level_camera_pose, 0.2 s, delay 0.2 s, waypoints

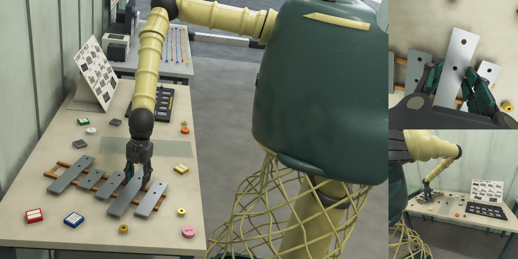R -98 792 1036, 1 100 1, 96 0 -29, 50. Base. Camera 835, 6 48 87, 99 -13 0
R476698509501600501596500471050 B500500500

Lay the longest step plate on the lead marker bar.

R474682518500600500589500455038
